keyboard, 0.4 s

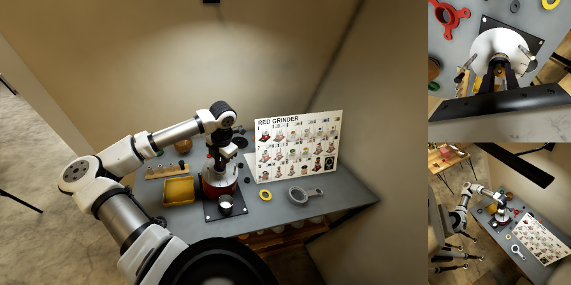R 24 467 370, 0 100 0, 69 0 -72, 23. Base. Head 4 44. Camera 632, 0 69 72, 100 0 0

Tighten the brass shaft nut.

> d1 q4 z11
